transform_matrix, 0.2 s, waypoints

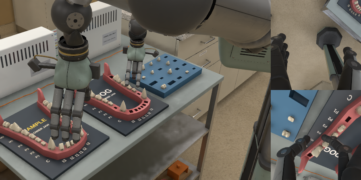R 414 -422 94, 2 -6 -100, -8 100 -6, 25, tips 0 -22 145, 23 102 129, 0 21 147, -23 102 129. L 425 317 403, 0 0 -100, 0 -100 0, 126, tips 0 76 145, 23 -74 147, 0 -74 147, -23 -74 147. Base. Camera 203 929 882, 13 -83 -54, -98 -18 5
right matrix: -0.997 -0.076 0.018 0.414 -0.077 0.995 -0.058 -0.422 -0.014 -0.059 -0.998 0.094; gripper: 0.025; thumb: 0.000 -0.022 0.145; index: 0.023 0.102 0.129; middle: 0.000 0.021 0.147; ring: -0.023 0.102 0.129
left matrix: 1.000 0.001 -0.002 0.425 0.001 -1.000 0.000 0.317 -0.002 0.000 -1.000 0.403; gripper: 0.126; thumb: 0.000 0.076 0.145; index: 0.023 -0.074 0.147; middle: 0.000 -0.074 0.147; ring: -0.023 -0.074 0.147
base: 0.000 0.000 0.000

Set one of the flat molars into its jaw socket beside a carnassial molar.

right matrix: -0.929 -0.371 0.021 0.419 -0.371 0.928 -0.037 -0.455 -0.006 -0.042 -0.999 0.094; middle: 0.000 0.020 0.147
